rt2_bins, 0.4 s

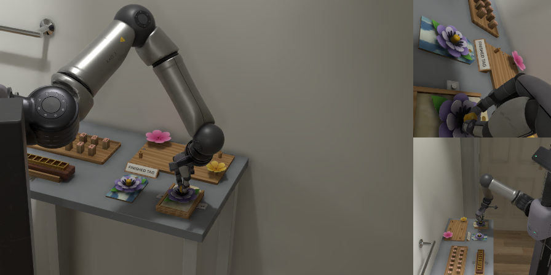R 233 -454 847, 0 -1 -100, 96 26 0, 3, tips 13 27 105, 14 48 106, 5 37 55, -8 35 49. Base. Camera -1149 -189 1753, 86 -20 -48, -19 -98 5

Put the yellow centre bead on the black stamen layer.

0 129 128 125 128 128 128 254 128 128 128 128 128 128 128 128 128 128 128 128 128 128 128
